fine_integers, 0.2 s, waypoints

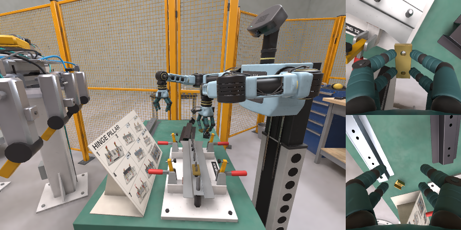R 553 -318 209, 1 0 -100, -87 50 0, 56, tips 18 -36 131, 19 36 131, -19 37 131, -19 -36 131. L 331 -58 148, 1 0 -100, 26 -96 0, 21, tips 19 18 129, 19 -19 130, -19 -19 130, -19 18 130. Base. Camera 601 752 487, -10 -95 -29, -99 11 -2
55341,-31752,20932,-15709,27152,-48,5620,1834,-3608,13134,1857,3633,13095,-1857,3664,13090,-1857,-3637,13114,33097,-5784,14850,31091,4193,76,2076,1858,1810,12917,1857,-1886,13030,-1857,-1875,13022,-1857,1831,12996,0,0,0

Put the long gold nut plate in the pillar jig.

55339,-31768,20922,-15709,27153,-48,5644,1836,-3625,13135,1857,3686,13138,-1857,3651,13166,-1857,-3596,13157,36841,-1875,16340,29317,11216,80,635,1858,-1094,11338,1857,2456,9959,-1857,2453,9955,-1857,-2443,9980,1,25,1
